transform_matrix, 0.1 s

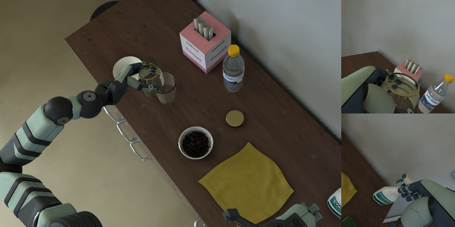R 448 -33 326, 0 0 -100, 100 0 0, 81, tips 13 -10 103, 18 89 104, 3 90 105, -11 90 102. L 447 473 233, 75 -49 -44, -48 -87 16, 53, tips 14 -7 104, 18 -73 105, 4 -74 105, -10 -76 102. Camera 274 -55 1196, 14 39 -91, 80 -59 -13
right matrix: 0.000 1.000 -0.002 0.448 1.000 0.000 -0.002 -0.033 -0.002 -0.002 -1.000 0.326; gripper: 0.081; thumb: 0.013 -0.010 0.103; index: 0.018 0.089 0.104; middle: 0.003 0.090 0.105; ring: -0.011 0.090 0.102
left matrix: 0.455 -0.475 0.753 0.447 -0.089 -0.866 -0.492 0.473 0.886 0.157 -0.436 0.233; gripper: 0.053; thumb: 0.014 -0.007 0.104; index: 0.018 -0.073 0.105; middle: 0.004 -0.074 0.105; ring: -0.010 -0.076 0.102

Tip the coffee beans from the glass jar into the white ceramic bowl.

done
